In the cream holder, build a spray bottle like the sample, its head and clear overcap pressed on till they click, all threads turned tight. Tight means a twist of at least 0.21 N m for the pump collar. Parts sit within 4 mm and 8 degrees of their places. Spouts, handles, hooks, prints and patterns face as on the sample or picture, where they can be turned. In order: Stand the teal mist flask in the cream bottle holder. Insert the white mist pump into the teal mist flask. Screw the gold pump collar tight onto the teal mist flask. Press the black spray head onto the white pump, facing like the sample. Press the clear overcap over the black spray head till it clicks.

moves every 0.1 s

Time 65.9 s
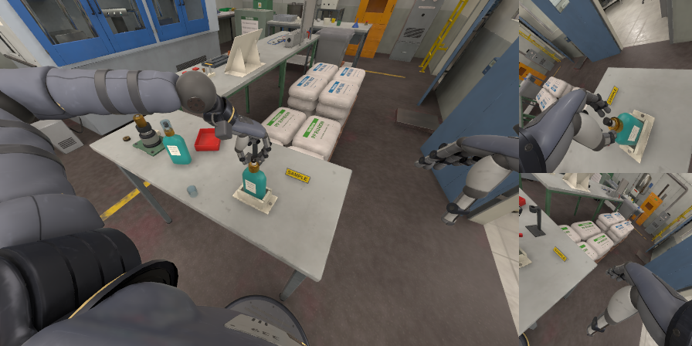C549 R577561290493600507526495597096t515488623i521606624m504606625r487607622l472604602e633554224 L496585336500600500406500467034t516478624i524428625m506429625r490460566l478461559e395531312

L499500501500530500500
hold
hold
hold
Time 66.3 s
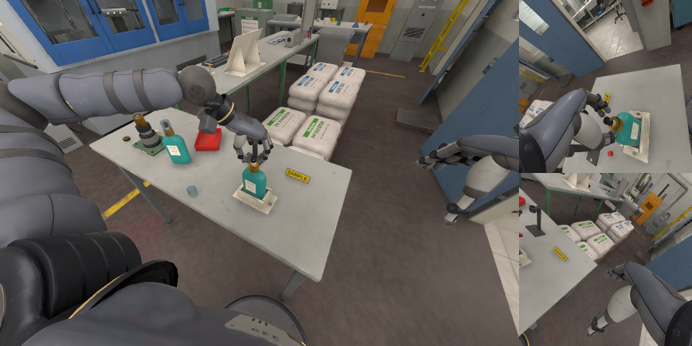C549 R577561290493600507526495597096t515488623i521606624m504606625r487607622l472604602e633554224 L496585336500600500401500486034t516478624i524428625m506429625r490460566l478461559e395536314

hold
L500500500500501500500
hold
L500500500500500500500
hold
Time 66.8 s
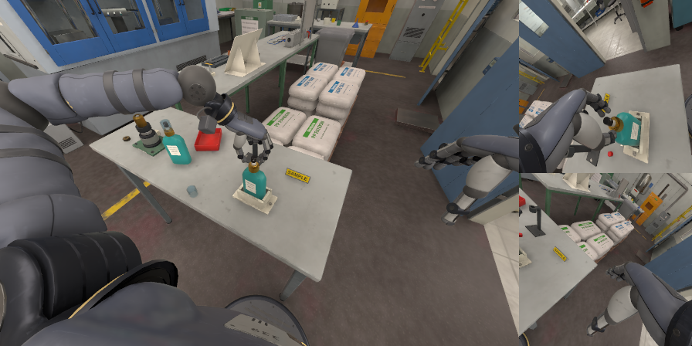C549 R577561290493600507526495597096t515488623i521606624m504606625r487607622l472604602e633554224 L496585336500600500401500486034t516478624i524428625m506429625r490460566l478461559e395536314

hold
hold
hold
L499499500500494500500
L499499500500485500500
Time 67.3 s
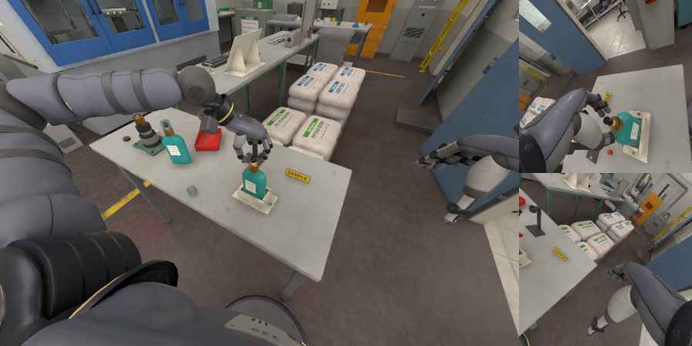C549 R577561290493600507526495597096t515488623i521606624m504606625r487607622l472604602e633554224 L496584336500600500402500479034t516478624i524428625m506429625r490460566l478461559e395536313

L500500499500484500500t499496500i500504500m500504500
hold
Li500504500m500504500
Lt500497500i500504500m500504500
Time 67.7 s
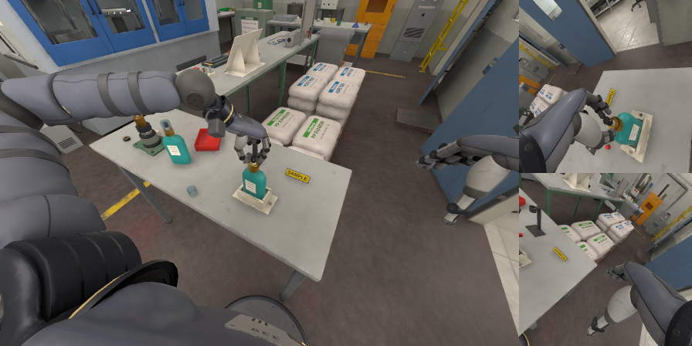C549 R577561290493600507526495597096t515488623i521606624m504606625r487607622l472604602e633554224 L496584336500600500405500469026t515474624i524433625m506433625r490460566l478461559e395536313

Lt500497500i500504500m500504500
Lt500497500i500504500m500504500
Lt500497500i500504500m500504500
Lt500497500i500504500m500504500
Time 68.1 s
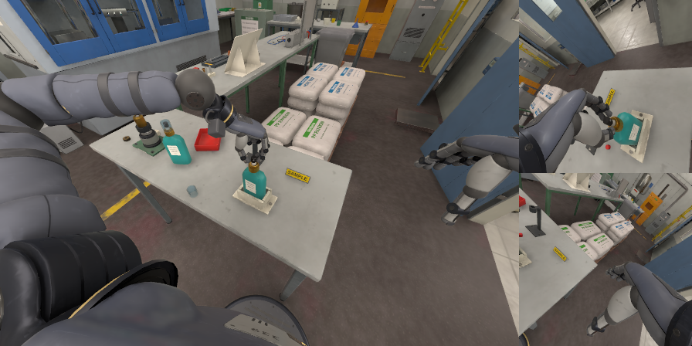C549 R577561290493600507526495597096t515488623i521606624m504606625r487607622l472604602e633554224 L496584336500600500405500469018t515471624i524438625m506438625r490460566l478461559e395536313

Lt500497500i500504500m500504500
Lt500497500i500505500m500504500
Lt500496500i500504500m500504500
Li500503500
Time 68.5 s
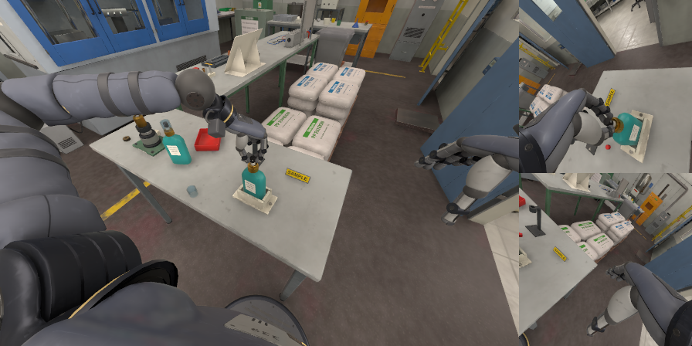C549 R577561290493600507526495597096t515488623i521606624m504606625r487607622l472604602e633554224 L496584336500600500405500469010t515468625i524443626m506443625r490460566l478461559e395536313

Li499501499m500500499
Lt501492497i499504498m500503498r500500498l501500499
Lt501487496i499506498m500505498r500500497l501500497
Lm500506498
L500500500i498507498m500507498r500500497l501500498
L500501500t501488496i498508497r500500497l500500498
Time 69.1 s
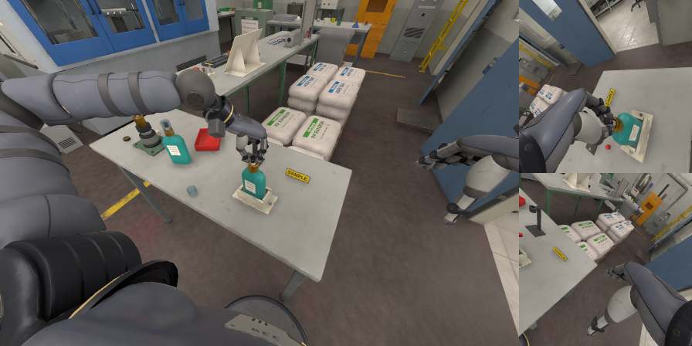C549 R577561290493600507526495597096t515488623i521606624m504606625r487607622l472604602e633554224 L496585336500600500405500469008t515466624i524443625m506443625r490460562l479460556e395536313

L500502500500510500500t501487496m499507497l500500498
L499502500500525500500i499507498r500500497l500500498
L499501501500535500500
L500501501500538500500r500499497l500499498
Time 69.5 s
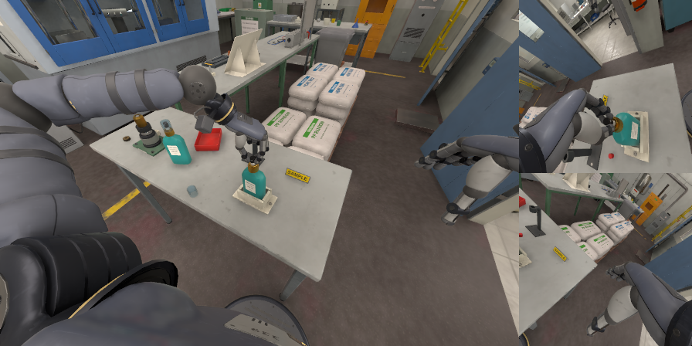C548 R577561290493600507526495597096t515488623i521606624m504606625r487607622l472604602e633554224 L496585336500600500400500499007t516466624i524444625m506444625r490460559l479460554e396538315

L501501501500529500500
L500501500500514500500
Lt500487496r499499499l500499499
hold
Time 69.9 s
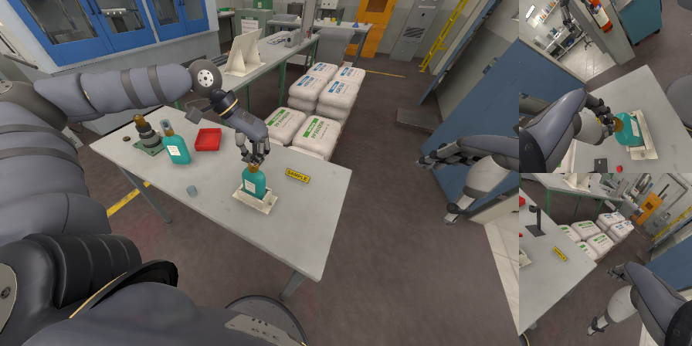C549 R577561290493600507526495597096t515488623i521606624m504606625r487607622l472604602e633554224 L496585336500600500403500526007t516466624i524444625m506444625r490459557l478459552e399539318

hold
Lr500499499l500499499
hold
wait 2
Lt500493498i499504499m500503499
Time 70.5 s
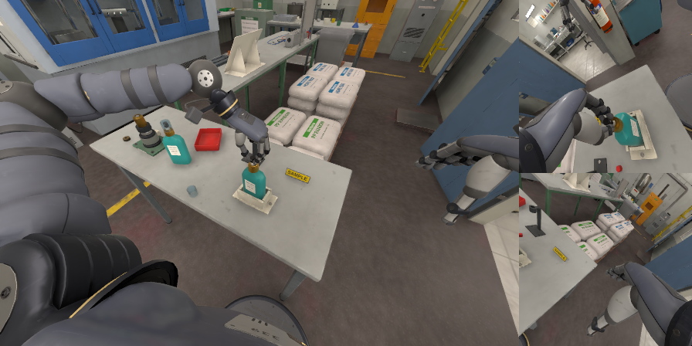C549 R577561290493600507526495597096t515488623i521606624m504606625r487607622l472604602e633554224 L496585336500600500403500526007t515466624i524444625m506444625r490458556l478458551e399539318

Lt500499500i500501500m500501500
Lt500501500i500499500m500499500
Lt500502500i500497500m500497500
Lt500503500i500496500m500496500
Lt500507500i500490500m500491500r500501502l500501501
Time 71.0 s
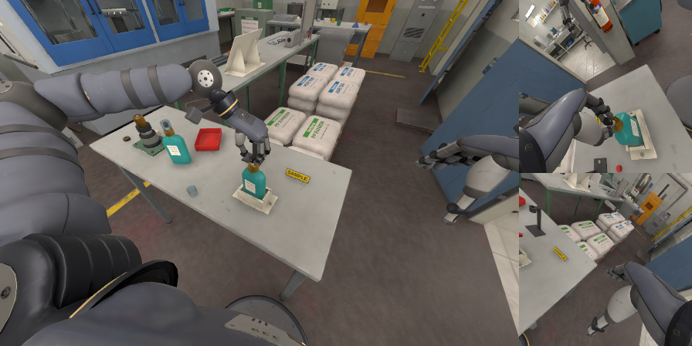C549 R577561290493600507526495597096t515488623i521606624m504606625r487607622l472604602e633554224 L496585336500600500403500525013t515469624i524441626m506441625r490458556l478458551e399539318

Lt500510500i500487500m500488500r500501504l501503503
Lt500507500i500490500l500501503
Li500496500r500501506l501501505
Ll501501504
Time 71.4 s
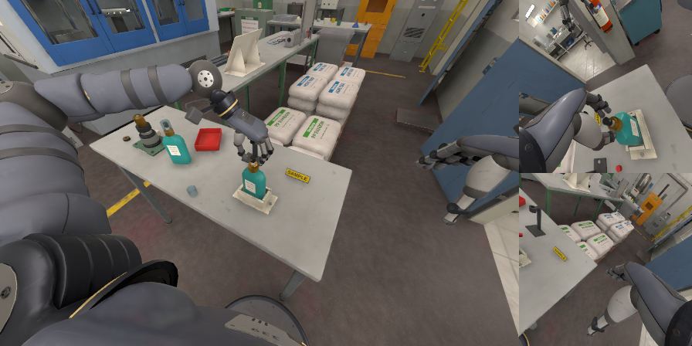C549 R577561290493600507526495597096t515488623i521606624m504606625r487607622l472604602e633554224 L496585336500600500403500525033t515477624i524429626m506429625r490459561l478460555e399539318

Lm501500500r500500504l500500503
Lr500500502l500500502
Lr500500502l500500502
hold
hold
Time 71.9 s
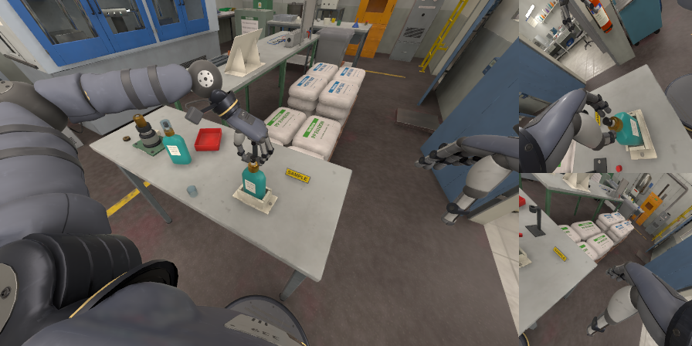C549 R577561290493600507526495597096t515488623i521606624m504606625r487607622l472604602e633554224 L496585336500600500403500525034t515478624i524429626m507429625r490460566l478460559e399539318

L500490500500497500500
L498481500500494500500t500504500i500496500m500496500
L488476500500489500500t500509500i500491500m500491500
L476478501500485500500e479498480
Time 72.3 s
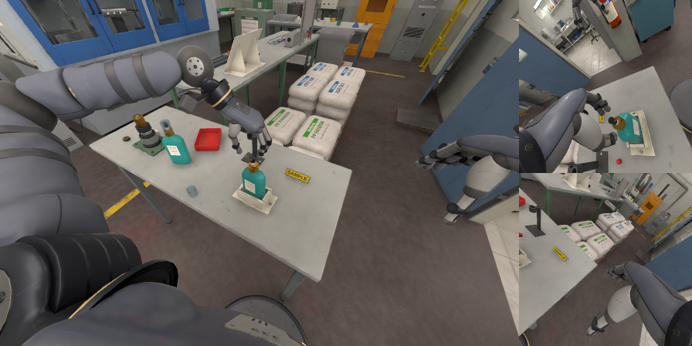C549 R577561290493600507526495597096t515488623i521606624m504606625r487607622l472604602e633554224 L492577337500600500401500513046t515483624i524423626m507423625r490460566l478460559e397537315

L461490502500483500500
L451505503500482500500
L449518504500482500500
L452526504500482500500
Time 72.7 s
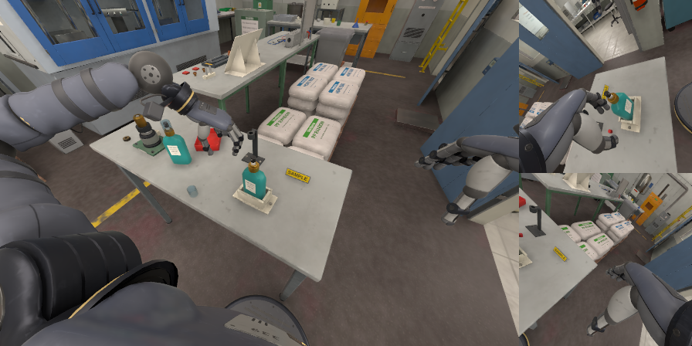C549 R577561290493600507526495597096t515488623i521606624m504606625r487607622l472604602e633554224 L473581339501600500401501487051t515486624i524420626m507420625r490460566l478460559e383546301

L457532503500482501500
L461536503500482501500
L464539502500482500500
L465542502500483500500e488524462
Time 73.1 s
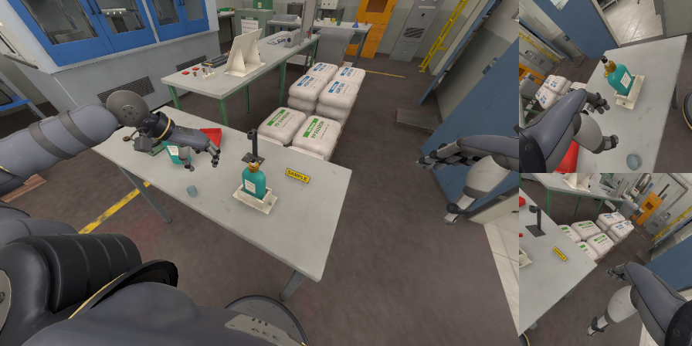C549 R577561290493600507526495597096t515488623i521606624m504606625r487607622l472604602e633554224 L457595340501600500407501463051t515486624i524420626m507420625r490460566l478460559e373557284

L467542502500484501500
L470540502500485500500
L474535502500486500500
L478528502500488500500
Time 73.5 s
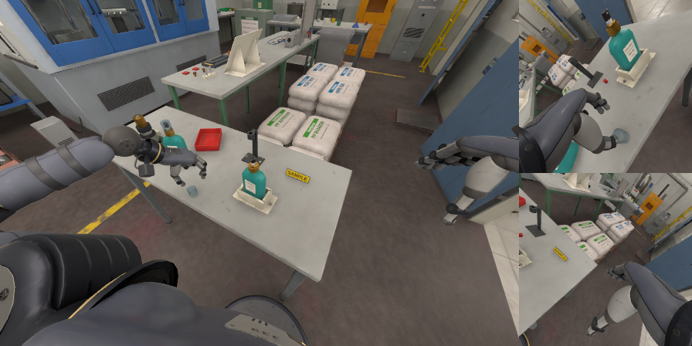C549 R577561290493600507526495597096t515488623i521606624m504606625r487607622l472604602e633554224 L443614341501600500419500441051t515486624i524420626m507420625r490460566l478460559e370564270

L484520501500492501500
L489514501500495501500
L494508501500497500500e500506495
L497504500e500506496
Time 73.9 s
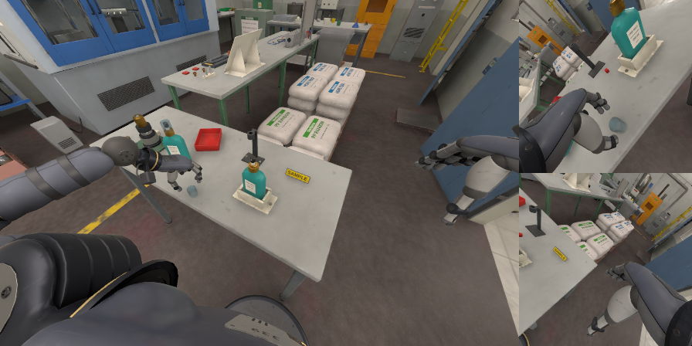C549 R577561290493600507526495597096t515488623i521606624m504606625r487607622l472604602e633554224 L439619341500600500424500435051t515486624i524420626m507420625r490460566l478460559e369565266

L499501500e500502499
Le500498501
hold
hold
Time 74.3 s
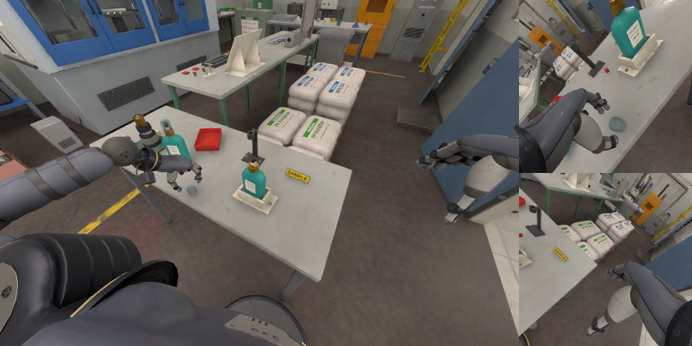C549 R577561290493600507526495597096t515488623i521606624m504606625r487607622l472604602e633554224 L439619341500600500424500436051t515486624i524420626m507420625r490460566l478460559e369565266

L500505499
L501511497
L501515498
L500515499t500496500i500504500m500504500
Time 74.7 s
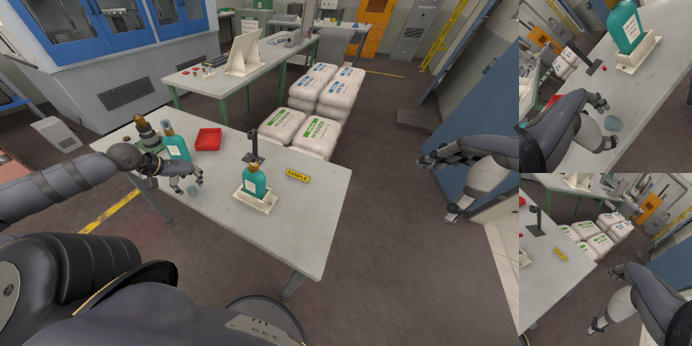C549 R577561290493600507526495597096t515488623i521606624m504606625r487607622l472604602e633554224 L439623341500600500424500436051t515486624i524420626m507420625r490460566l478460559e369565266

L500512500t500492499i499504499m500503499
L500508500t500497500i500503500m500503500
Lt501491499i499505499m500504499r500500499
L500501500t500502500i500500501m500500501r500500501
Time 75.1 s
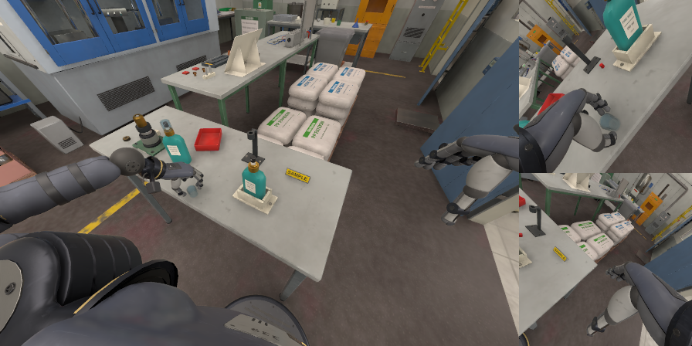C549 R577561290493600507526495597096t515488623i521606624m504606625r487607622l472604602e633554224 L439627341500600500424500436038t515478624i523426625m507425624r490460565l478460559e369564267

Li500499500
Lt500496501i500507500m500507501r500500501
Lt500499501i500502500m500501500
Lt501489498i500506499m500505498r500500498l501500499
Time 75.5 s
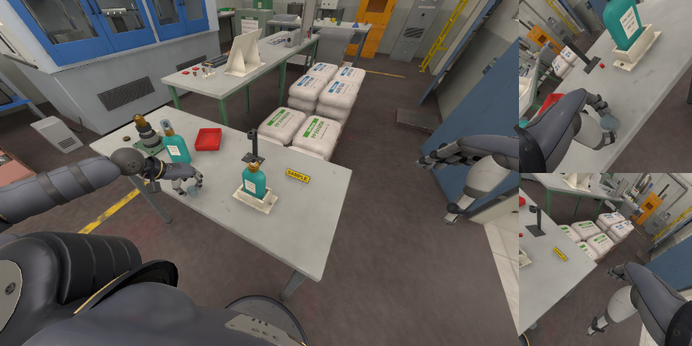C549 R577561290493600507526495597096t515488623i521606624m504606625r487607622l472604602e633554224 L439627341500600500424500436035t515478625i524429626m507427625r490460566l478460559e369564267

Lt500495500i500505500m500506500r500500499l501501500
Li500505500m500505500
Lt499504501i500499500m500504501r500500501l500500501
Lt500491498i500503499m500502499r500500499l500500499
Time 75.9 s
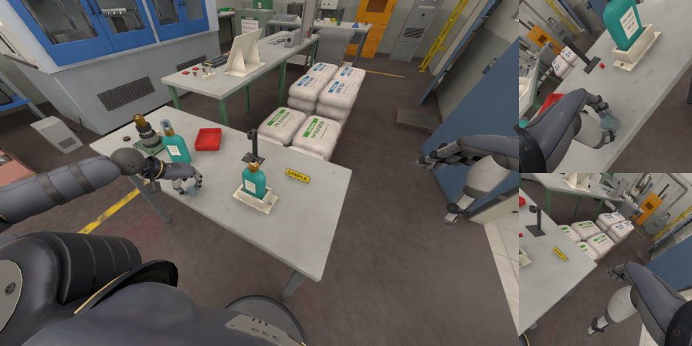C549 R577561290493600507526495597096t515488623i521606624m504606625r487607622l472604602e633554224 L439627341500600500424500436029t515476625i524432625m507432626r490460566l479461559e369564267

Lt502480494i499509498m499507497r500500497l500500498
Lt502479494i499510498l501500497
Lt502483495i499509498r500500497
Lt501481495i498511497m500510497r500500497l501499497
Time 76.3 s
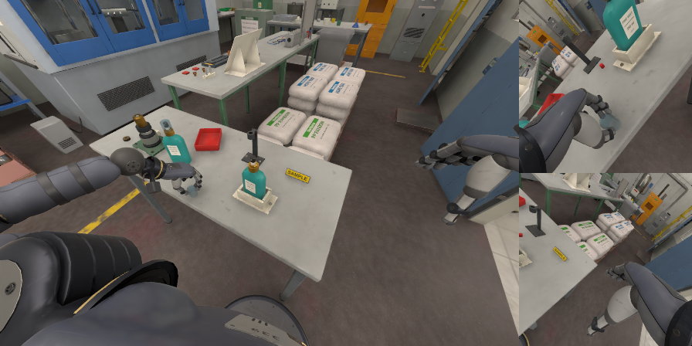C549 R577561290493600507526495597096t515488623i521606624m504606625r487607622l472604602e633554224 L439627341500600500424500436024t516472624i524433625m506432625r490460563l479461557e369564267

Lt501481494r500500497
Lt502480494i498512497r500500497l500500498
Lm500510496r500500497l500500498
Lt502479493l500500498
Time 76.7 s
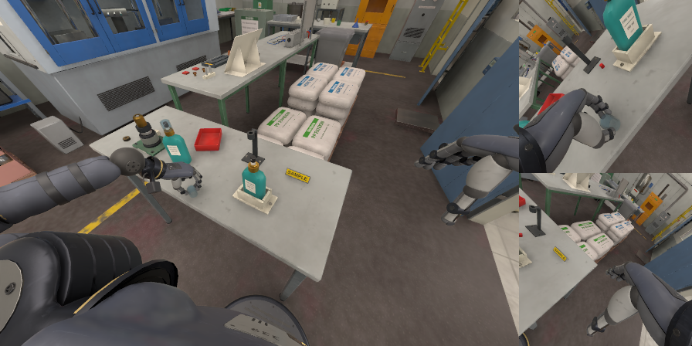C549 R577561290493600507526495597096t515488623i521606624m504606625r487607622l472604602e633554224 L439627341500600500424500436023t515472624i523433625m506433625r490460559l479460553e369564267

L500495500t502478493r500499498l500499498
L501486499t502477492i499512496m500510496
L507475499m499511496l500499499e500503499
L516465499t502476492i498513496r499499499l500499499e501501507
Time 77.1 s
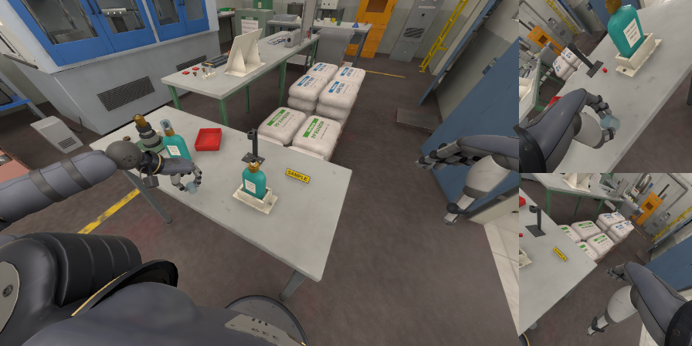C549 R577561290493600507526495597096t515488623i521606624m504606625r487607622l472604602e633554224 L441619341500600500424500435023t515472624i524434625m506433625r490459557l479459552e369565266

L523458499e501497514
L528455498t502475491r500499499e503493522
L531455498t503475491m500511496r500498499e504491527
L531455498t503474490i499514496m500512495
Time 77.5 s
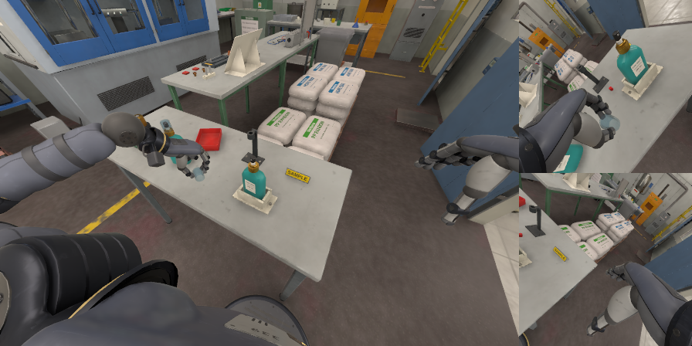C549 R577561290493600507526495597096t515488623i521606624m504606625r487607622l472604602e633554224 L453600340500600500424500435023t515471624i523434625m505433625r490458556l478459551e371563275

L531455498
L533457497500500500500
L537460497
L541463497
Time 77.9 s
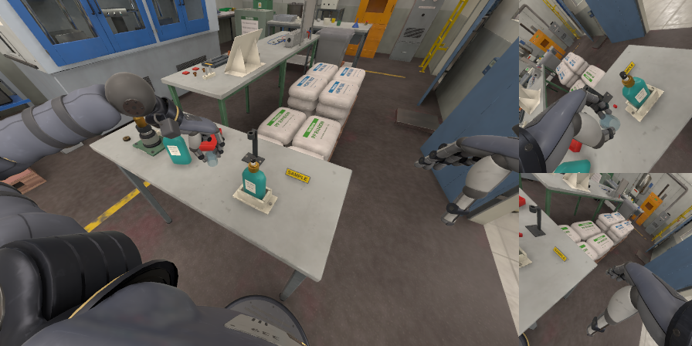C549 R577561290493600507526495597096t515488623i521606624m504606625r487607622l472604602e633554224 L466584338500600500424500435022t515471624i524434625m506433625r490457556l478459551e376553291

L544469498
L547477497
L545486497e530468533
L540494497
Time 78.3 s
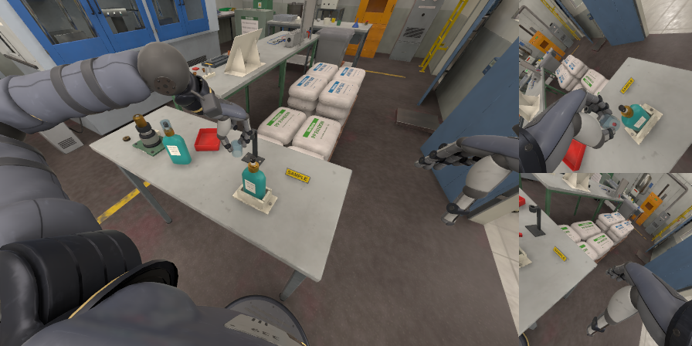C549 R577561290493600507526495597096t515488623i521606624m504606625r487607622l472604602e633554224 L485573337499600500424499435022t515471624i524434625m506433625r490457556l478459551e388539307

L531498498
L522500498
L513501499
L507501499
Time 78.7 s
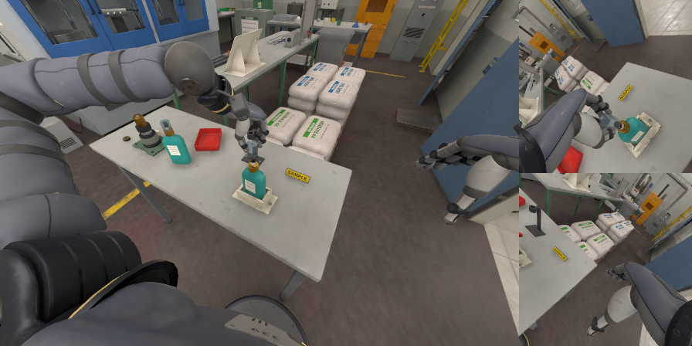C549 R577561290493600507526495597096t515488623i521606624m504606625r487607622l472604602e633554224 L496573336500600500424500435022t515471624i524434625m506433625r490457556l478459551e397533314

hold
hold
L500500500
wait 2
L499506501t503472490i497516495m500513495
